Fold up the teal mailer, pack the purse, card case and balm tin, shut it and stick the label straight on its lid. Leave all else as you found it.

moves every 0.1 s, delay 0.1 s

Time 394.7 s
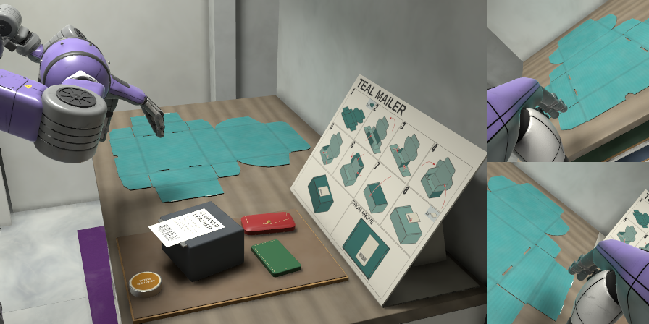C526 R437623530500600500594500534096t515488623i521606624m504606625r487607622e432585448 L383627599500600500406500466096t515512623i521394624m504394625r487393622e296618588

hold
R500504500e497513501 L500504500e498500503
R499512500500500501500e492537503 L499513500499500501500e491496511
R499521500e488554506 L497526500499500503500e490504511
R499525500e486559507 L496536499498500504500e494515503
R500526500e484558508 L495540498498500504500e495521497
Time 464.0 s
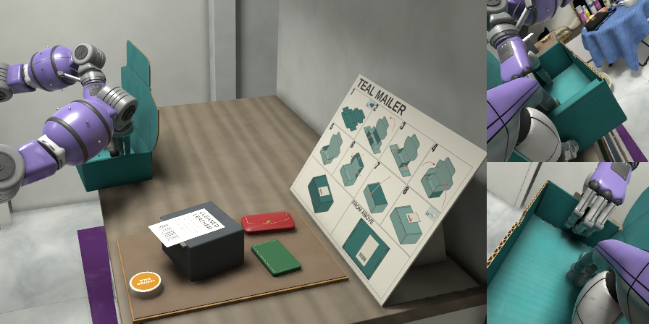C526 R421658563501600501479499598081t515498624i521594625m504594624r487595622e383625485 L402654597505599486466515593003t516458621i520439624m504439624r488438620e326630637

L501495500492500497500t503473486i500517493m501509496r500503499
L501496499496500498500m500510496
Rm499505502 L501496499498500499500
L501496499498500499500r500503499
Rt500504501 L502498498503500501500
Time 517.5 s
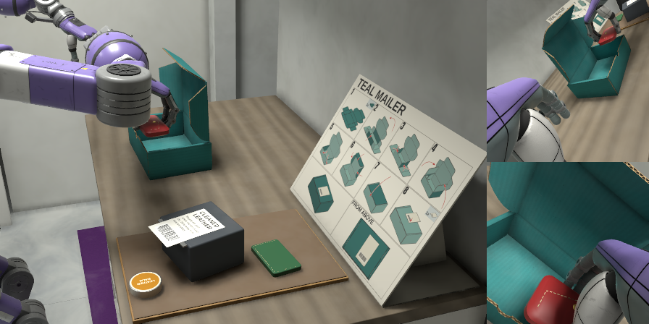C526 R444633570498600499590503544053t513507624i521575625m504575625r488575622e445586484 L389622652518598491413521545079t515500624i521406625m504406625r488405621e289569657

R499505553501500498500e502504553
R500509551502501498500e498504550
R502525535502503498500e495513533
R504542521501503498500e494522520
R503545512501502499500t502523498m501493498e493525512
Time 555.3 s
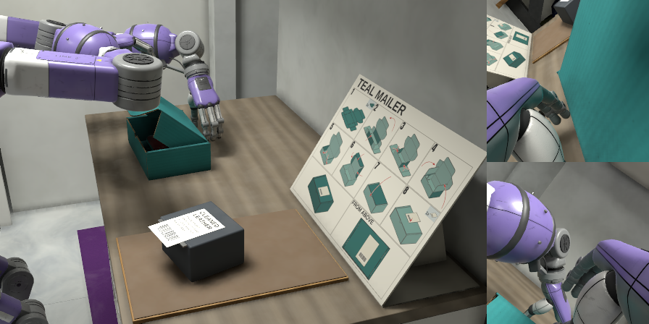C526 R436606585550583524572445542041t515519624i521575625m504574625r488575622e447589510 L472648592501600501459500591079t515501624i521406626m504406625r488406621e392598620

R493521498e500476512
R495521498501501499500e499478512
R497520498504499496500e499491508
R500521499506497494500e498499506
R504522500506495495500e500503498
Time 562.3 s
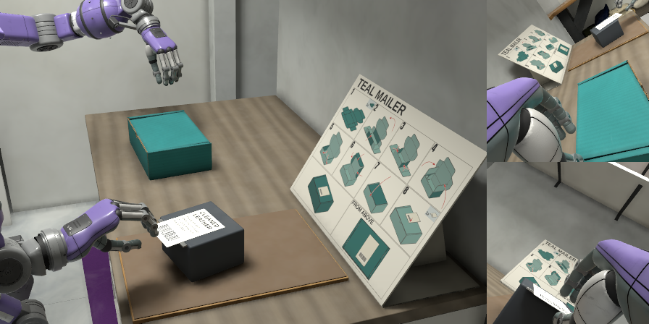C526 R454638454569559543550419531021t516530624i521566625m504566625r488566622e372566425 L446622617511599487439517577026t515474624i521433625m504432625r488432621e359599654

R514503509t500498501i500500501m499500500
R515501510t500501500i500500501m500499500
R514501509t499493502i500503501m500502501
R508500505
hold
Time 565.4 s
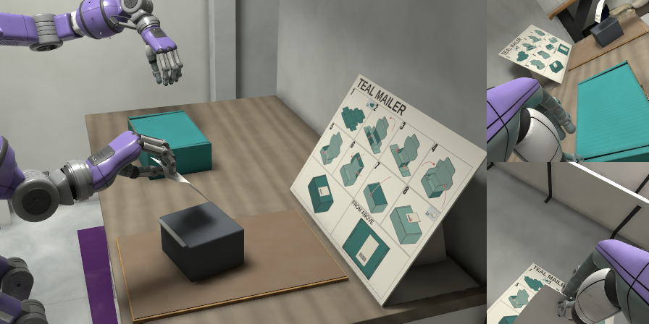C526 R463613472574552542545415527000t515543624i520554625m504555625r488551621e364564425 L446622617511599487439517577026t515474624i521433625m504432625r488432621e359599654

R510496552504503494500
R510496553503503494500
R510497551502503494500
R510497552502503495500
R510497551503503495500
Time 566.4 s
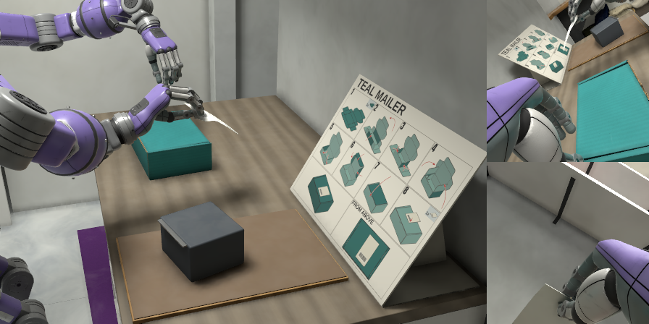C526 R472609529586535537533406512000t515543624i520554625m504555625r488551621e417583440 L446622617511599487439517577026t515474624i521433625m504432625r488432621e359599654

R478504548500503506500
R476504548501503507500e536524560
R475504548500504508500e526535561
R475505548499503509500e515541560
R476504547500502510500e505542559
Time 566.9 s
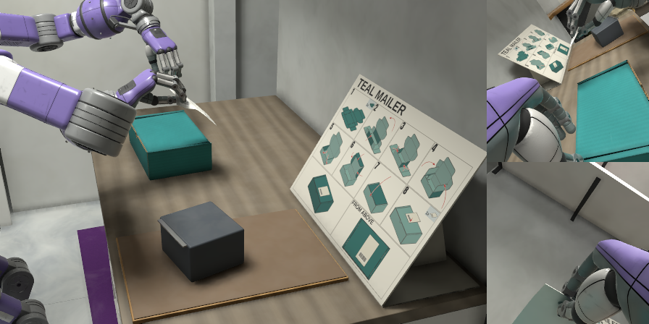C526 R461611553584544533543410509000t515543624i520554625m504555625r488551621e439595471 L446622617511599487439517577026t515474624i521433625m504432625r488432621e359599654

R476504547500503509500e497545560
R477504544500503508500e489543557
R486503527e490526534
R495501509500500501500
hold
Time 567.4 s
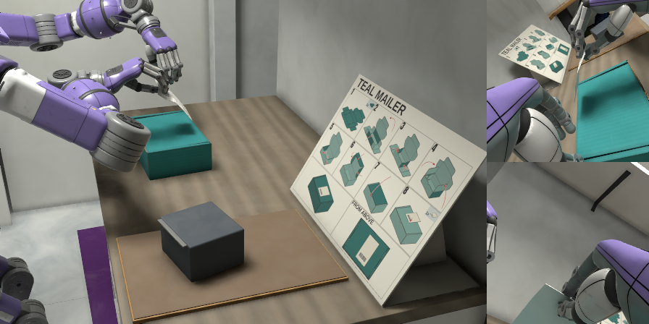C526 R449615578577558528558419507000t515543624i520554625m504555625r488551621e438616499 L446622617511599487439517577026t515474624i521433625m504432625r488432621e359599654

hold
hold
hold
R501508500e495509495
R502517500e489517491
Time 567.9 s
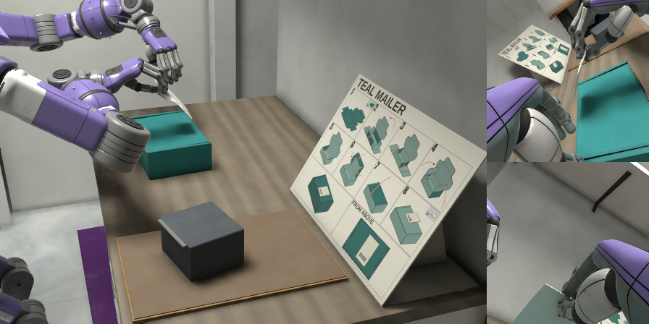C526 R449614578577558528558419507000t515543624i520554625m504555625r488551621e438616500 L446622617511599487439517577026t515474624i521433625m504432625r488432621e359599654

R503521500e487520489
R502521501e487519490
R498519499e485519491
R494518498e484519492
R491518496e483520492
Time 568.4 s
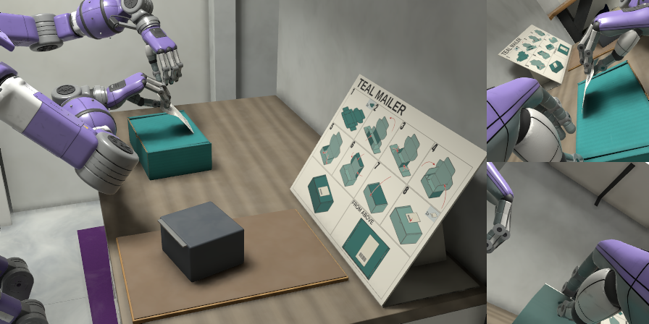C526 R449625578577558528558419507000t515543624i520554625m504555625r488551621e431626495 L446622617511599487439517577026t515474624i521433625m504432625r488432621e359599654

R489517496e482519492
R489517496e481518491
R490518496e480517491
R492519496e480516491
R494518498e482513492
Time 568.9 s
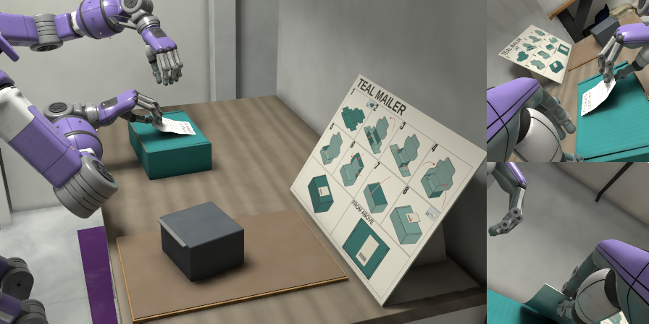C526 R444633576577558528558419507000t515543624i520554625m504555625r488551621e421636491 L446622617511599487439517577026t515474624i521433625m504432625r488432621e359599654

R496511499e488508495
hold
R500501500
hold
hold
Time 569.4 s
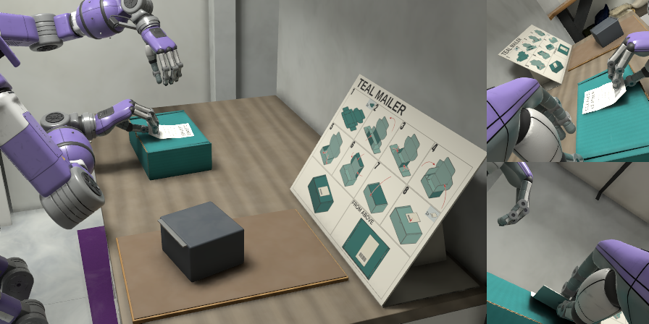C526 R442639575577557528558419507000t515543624i520554625m504555624r488552621e415640489 L446622617511599487439517577026t515474624i521433625m504432625r488432621e359599654

R501501498500497500500
R502500496500495500500
R502500495500495500500
R502500496501495501500
Rt500508497i500492497m500499500r500498499
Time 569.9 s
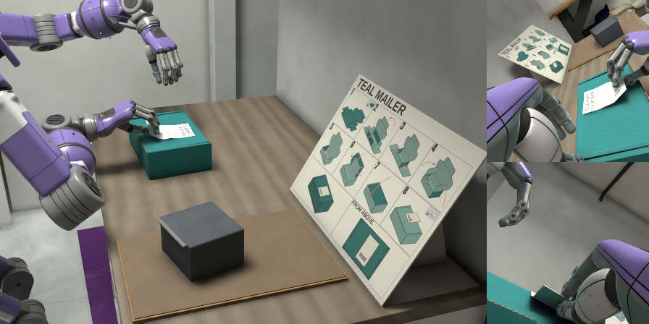C526 R442639574575557532557419510000t515543624i520554625m504555624r488552621e417638484 L446622617511599487439517577026t515474624i521433625m504432625r488432621e359599654

R500500499500499500500
hold
R500501500
L501501497
L508504482502501501500
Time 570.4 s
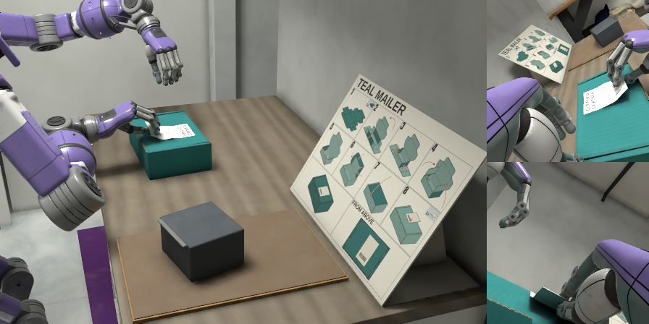C526 R443639574574557535557419512000t515542624i521553625m504555625r487551621e417636482 L446622617511599487439517577026t515474624i521433625m504432625r488432621e359599654

L516509465504502503500
L519510456504502503500
L518510457504502503500
L518510458504502503500
L519512457504503503500e530495476
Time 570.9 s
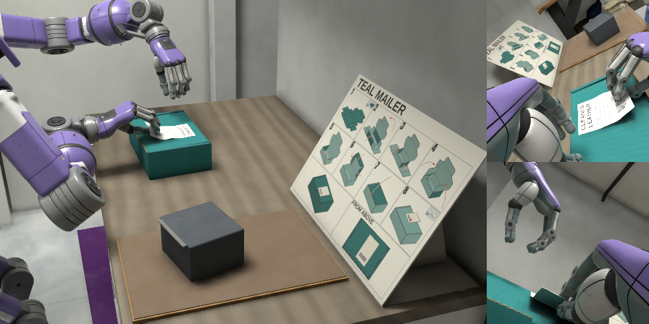C526 R443639574574557535557419512000t515542624i521553625m504555625r487551621e417636482 L453626599506600492441510580026t515474624i521432625m504432625r488432621e371600646

L517515461504502503500
L513520468504501502500
L507524482
L502526494500501500500
L501522500
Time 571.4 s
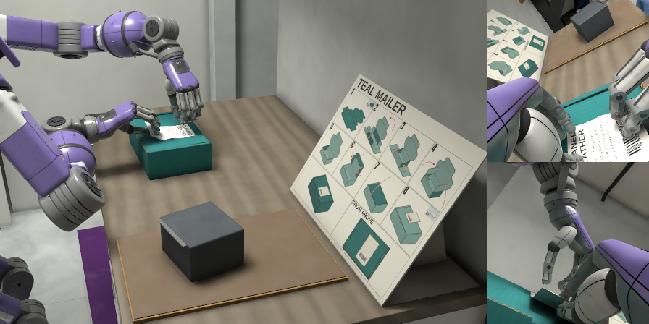C526 R443639574574557535557419512000t515542624i521553625m504555625r487551621e417637482 L460636581501600499443501582026t515474624i521432625m504432625r488432621e383600634

L500514500
Rt501509497i499494498r500499500
L500509500
L500509501
hold
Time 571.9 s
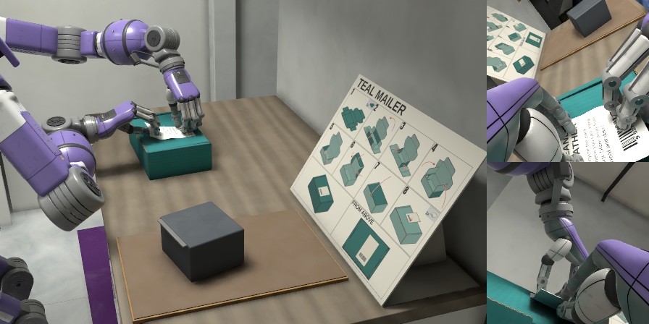C526 R442639574574557535557419512000t515542624i520553625m504555625r487551621e417636482 L460640581501600499444502583027t515475624i521432625m504432625r488432621e383603633

Rt501507498i500495498
R500498500t500502499i500498499m500499500 Lt499499500
R500497500t500499500i500501500m500501500r500501500
R500496500t500499500i500501500m500502500r500502500
R500496499t500498500i500502500m500503500r500503500
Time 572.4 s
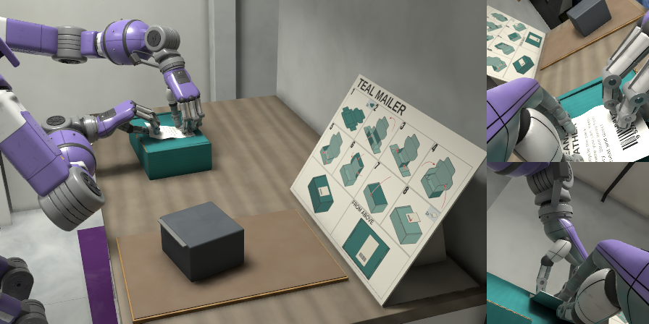C526 R442639574574557535557419512000t515541624i520553625m504555625r487551621e417636482 L460640581501600499444501583027t515474624i521432625m504432625r488432621e383603633

R499496499t500498500i500503500m500503500r500503500
R499495499t500493500i500506500m500505500r500507500
Rt500492499i500507500r500508500
R498498499t500492499 Lt499498501m499500501
Rr500503501
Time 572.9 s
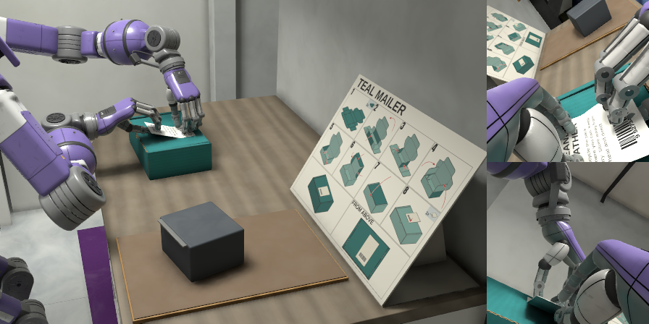C526 R443637573574558535558419512012t515534625i520560625m504561625r487559621e418636482 L460641581501600499444501583027t515474624i521432625m504432625r488432621e383603633

hold
R498499500r500501500 Lt498499500
hold
Rt499500500 Lt497500500
Lm501500500
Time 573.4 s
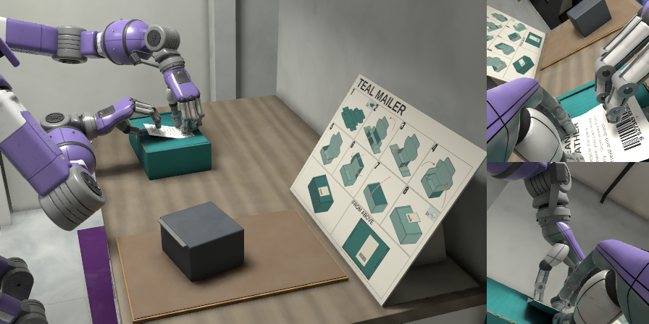C526 R442637573574557535557419512018t515529624i521562625m504562625r487562621e417636482 L460640581501600499444501583026t516473625i521432625m503433626r488432621e382603633

R499500499t499501500
Rt500502500
Lt497500499m500499500
R500500500
Rt500501500
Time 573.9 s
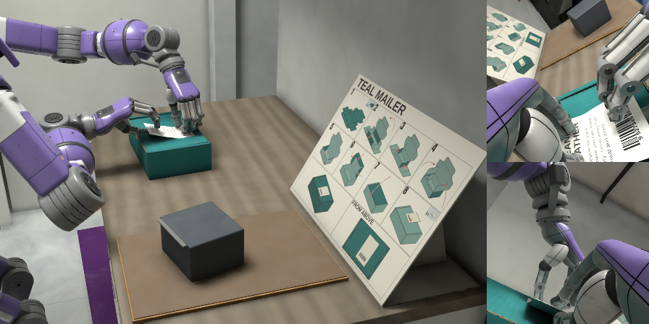C526 R441637573574557535557419512016t515531624i521562625m504562625r487562621e417636482 L460640581501600499444501583026t516473625i521432625m504433625r488432621e382603633

L500509501t497500500
R500500500
R499500500 Lt499498500i500501500m500500501
R499501499 Lt500494499i500504499m500501500
R499501499 Lt500491499i500505499m500502500
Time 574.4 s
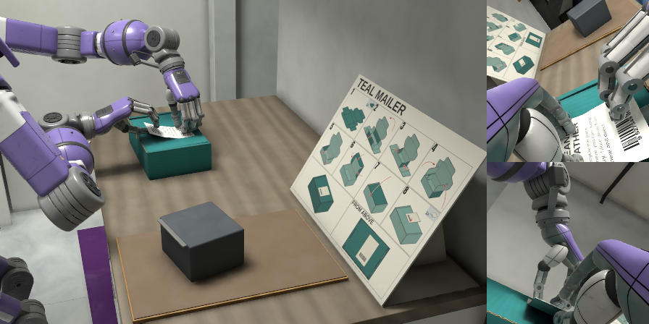C526 R441637573574557535557419512015t515532624i521562625m504562625r487562621e417637482 L460641581501600499444502583026t515474624i521433625m504433625r488432621e382603633

R499500499
R499500500 Lt500493499
R500501500 Lt500495499i500499500
Lt499497499i500498500m500499500
Lt499498500i500497501
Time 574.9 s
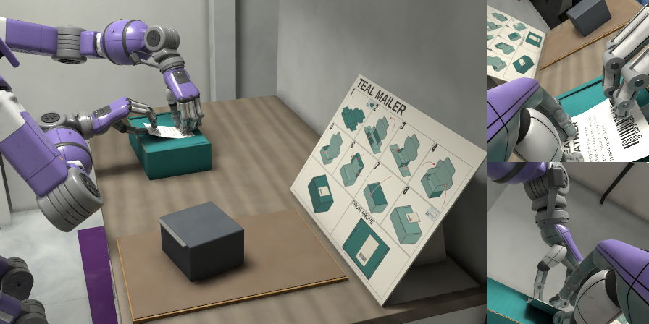C526 R440637573574557535557419512015t515532624i521562625m504562625r487562621e417637482 L460641581501600499444501583021t516472624i521437624m504435625r488432621e382603633

Lt499498500
Lt499499500
Li500498500
Lt499499500
R502501500
Lt499497500i500501500
Lt500495500
hold
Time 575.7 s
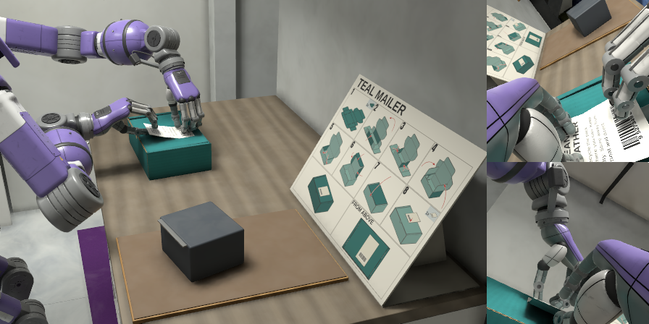C526 R440637573574557535557419512015t515532624i521562625m504562625r487562621e417637482 L460641581501600499444501583024t516473624i521434625m504434625r488432621e382603633

Li500501500
R500500500 Lt499497499i500499500
R498500499 Lt499498500
R497501499 Lt499499500
R496501499
R495500498
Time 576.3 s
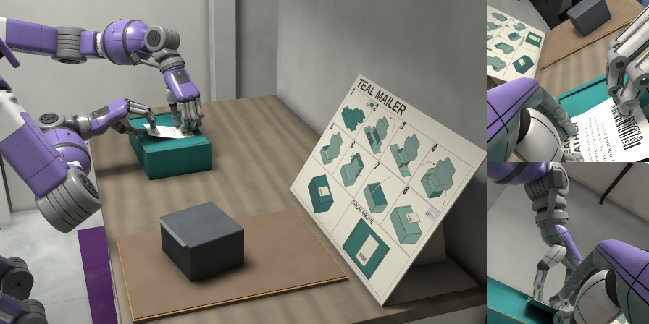C526 R439637572574557535557419512015t515532624i521562625m504562625r487562621e416637482 L460641581501600499444501583024t516473624i521434625m504434625r488432621e382603633

R493499497 Lt499498500
R494498490500499499500
R498497478499496498500e504486473
R506497466499494496500e508471455
R514496458499492495500e507457442 Lt499497500
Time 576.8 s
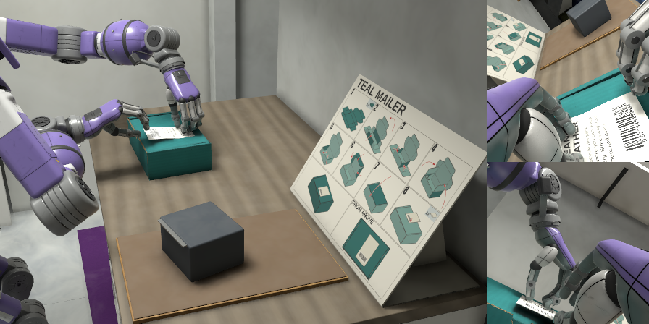C526 R436636565574556538555418515015t515532624i521562625m504562625r487562621e416635476 L460641581501600499444501583024t516473624i521434625m504434625r488432621e383603633

R518496455499491494500e503446439
R518496454499492494500
R519496455499492494500
R519496454498491494500 Lt499498500
R515497464498493496500
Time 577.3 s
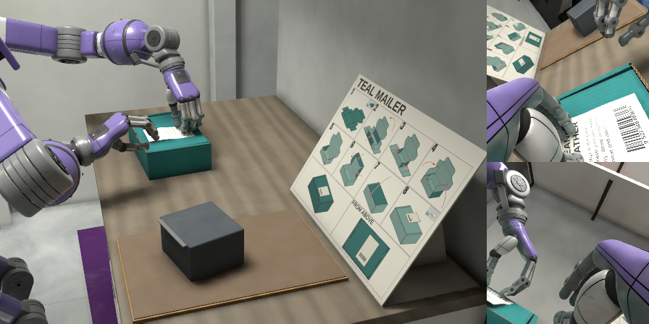C526 R444633543573549547543413523015t515532624i520562625m504562625r487562621e415606446 L460641581501600499444501583024t516473624i521434625m504434625r488432621e382603633

R508499483 Lt499499500
R503500497 Lm500499500
Li500499500
hold
L498503499t500497500i500501500
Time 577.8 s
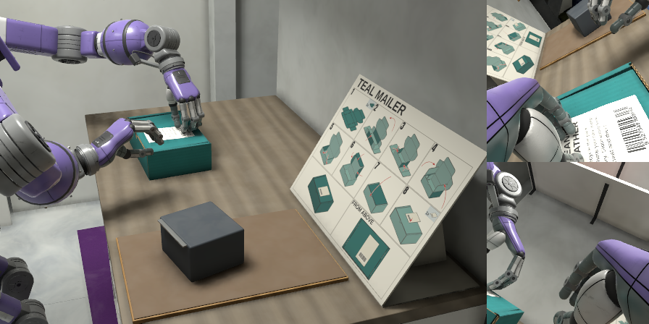C526 R447632534572547551539412527015t515532624i520562625m504562625r487562621e412593438 L460641581501600499444501583024t516473624i521434625m504433625r488432621e383603633

L494494498t500495499i500502500m500501500
L486490495t501495499
L477493492t500503501i500498501m500499501
L478504492
L490514496i500498500
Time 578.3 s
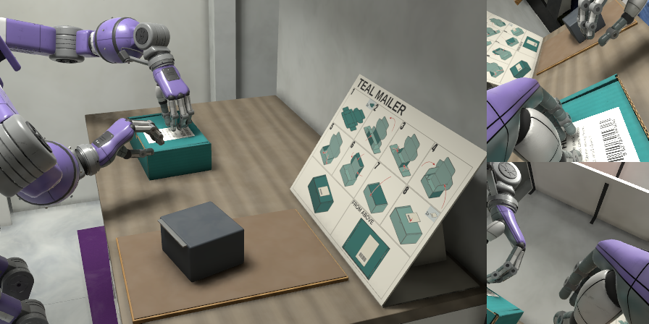C526 R447632534572547551539412527015t515532624i520562625m504562625r487562621e412593438 L453638578501600499444502583022t515471624i521434625m504433625r488432621e379603637

L497510498t500502500
L499495500
L501500500500500500500
hold
R500500500
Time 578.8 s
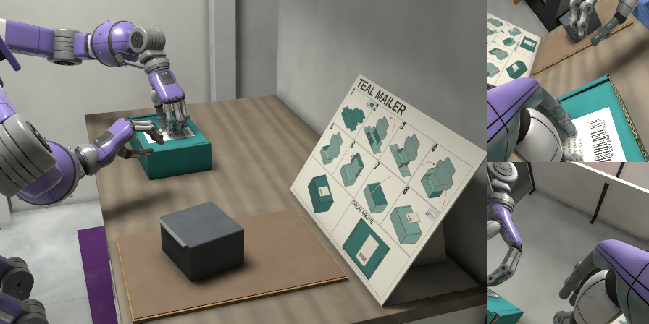C526 R447632534572547551539412527015t515532624i520562625m504562625r487562621e412593438 L451640578501600499444502583026t515474624i521433625m504432626r488432621e378605637

hold
hold
L499495500
L497490500
R500500500500500499500 L489491497
L481496493
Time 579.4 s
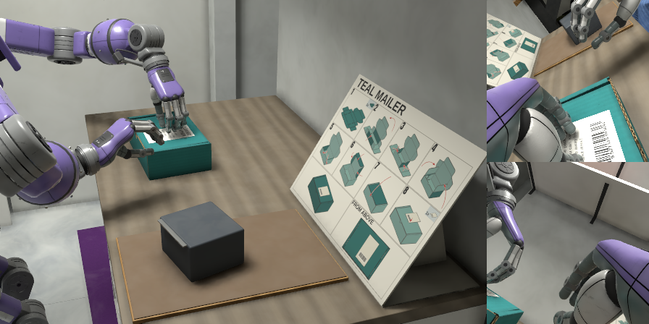C526 R447632534572547551539412527015t515532624i520562625m504562625r487562621e412593438 L451638577501600499444502583026t515474624i521433625m504432626r488432621e378604638

L480502492
L484507494
L492511496
L498514499
L500509500
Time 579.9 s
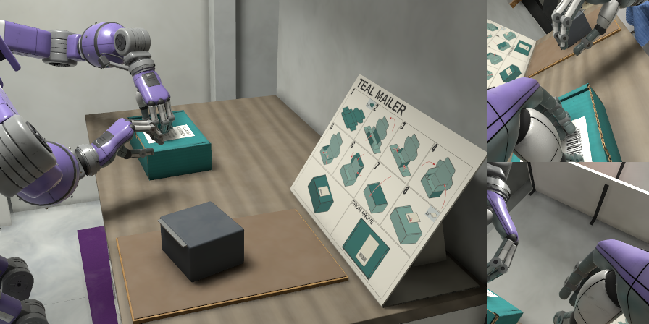C526 R447632534572547551538412527015t515532624i520562625m504562625r487562621e412594439 L443641575501600499444502583026t515474624i521433625m504432626r488432621e373607641

hold
R501501500 L500506500
hold
Rt500496500i501503500m500504500r500504500 L500504500t500503500i500497500m500496500r500496500
Rt500491500i501509500m500509500r500509500 L500493500t500510500i500491500m500490499r500491500
Rt500486500i500514500m500514500r500511500 L499479502t500518500i500486500m500482499r500487500
Rt500483500i500517500m500516500r500513501 L497468509499499499500t500518500i500483500m500482500r500486500
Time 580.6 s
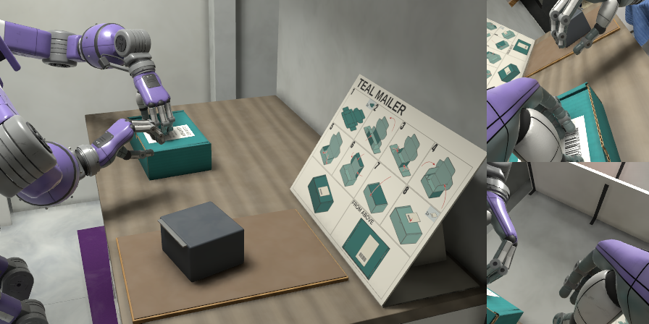C526 R448632534572547551538412527023t515528624i521566625m504566625r487567621e412594439 L443640575501600499444501583034t515478624i521429625m504428625r488428621e374607641

Rt500482500i500517500m500517500r500515501 L494468519498497498500t500511500m500489501r500488500
Rt500488500r500514500 L490476532496496498500m500496501e478489522
L487485542496495497500
L486489546496495496500m500501500
L485491545495495497500
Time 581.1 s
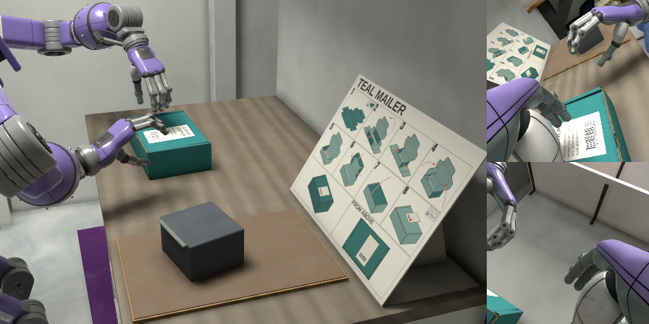C526 R448632534572547551538412527065t515507624i521587625m504587625r487587622e412594439 L440627585504600495440507580068t515495624i521412625m504411626r488412622e365601650

L486491545495494497500
L486490545496494497500
L486490544496495497500
L487492541496495497500
L492495525
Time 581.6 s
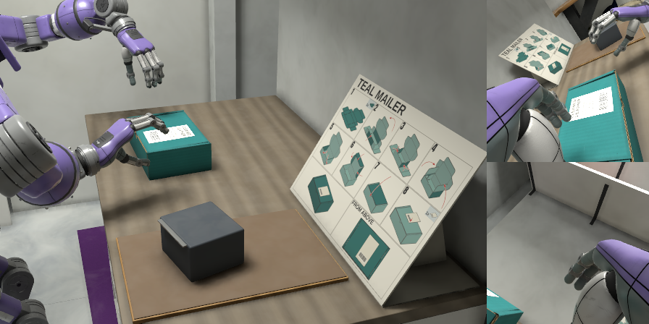C526 R448632534572547551538412527067t515506624i521588625m504588625r487589622e412594439 L432620612513598487432519571068t515495624i521412625m504412626r488411622e345601659

L498498508500499500500
hold
L500501500
hold
hold
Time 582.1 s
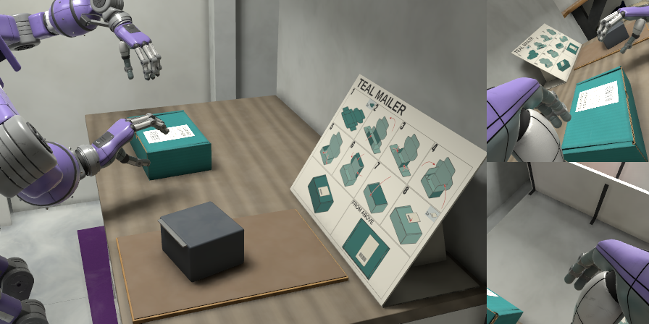C526 R448632534572547551538412527067t515506624i521588625m504588625r487589622e412594439 L430619619515598485430521569068t515495624i521412625m504412626r488411622e340600661

R499500500
hold
R499499500
hold
R500500500
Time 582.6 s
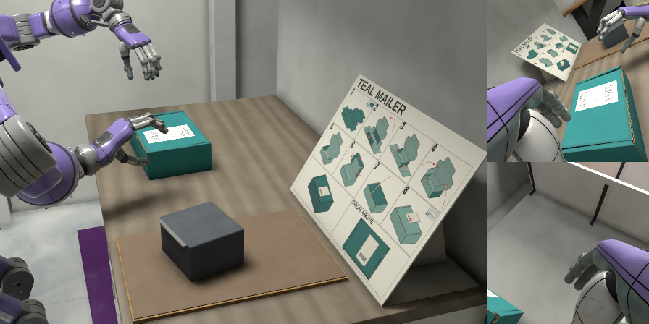C526 R447632534572547551538412527067t515506624i521588625m504588625r487589622e412594439 L430619619515598485430521569068t515495624i521412625m504412626r488411622e340600661

hold
hold
hold
hold
hold
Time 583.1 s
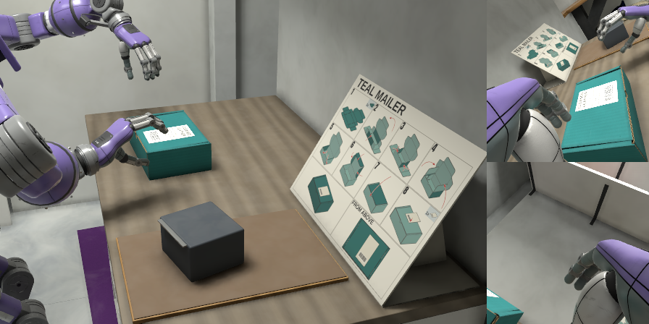C526 R447632534572547551538412527067t515506624i521588625m504588625r487589622e412594439 L430619619515598485430521569068t515495624i521412625m504412626r488411622e340600661

hold
hold
hold
hold
hold
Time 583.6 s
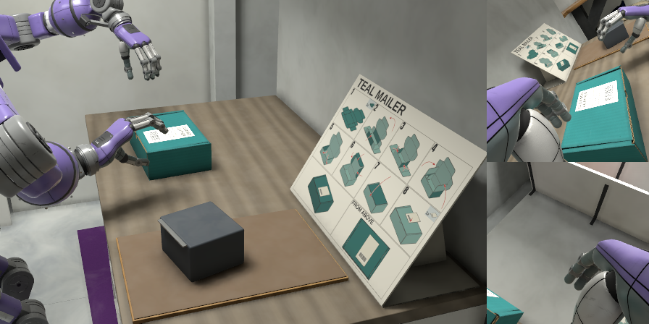C526 R447632534572547551538412527067t515506624i521588625m504588625r487589622e412594439 L430619619515598485430521569068t515495624i521412625m504412626r488411622e340600661

done
